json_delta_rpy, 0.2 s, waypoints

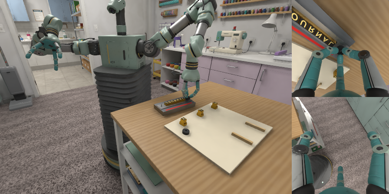R 418 -221 1026, 61 31 -73, 10 -95 -31, 142, tips 0 -82 147, 71 41 147, -71 41 147. L 200 480 837, 0 1 -100, -87 -49 0, 13, tips 0 14 146, 13 -7 146, -13 -8 146. Base. Camera 945 503 1166, -85 -31 -43, -34 94 -1

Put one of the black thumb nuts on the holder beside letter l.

{"right": {"position": {"x": 0.0, "y": 0.2, "z": 0.0}}, "left": {"position": {"x": -0.2, "y": -0.1, "z": -2.0}, "rotation": {"roll": -0.1, "pitch": 0.3, "yaw": -10.3}, "grip": 0.00, "thumb": {"thumb_x": 0.0, "thumb_y": -2.5, "thumb_z": -2.0}, "index": {"index_x": -5.5, "index_y": 3.0, "index_z": -3.0}, "middle": {"middle_x": 5.0, "middle_y": 4.0, "middle_z": -3.0}}, "base": {"forward": 0.0, "left": -0.1, "turn_left": 0.0}}
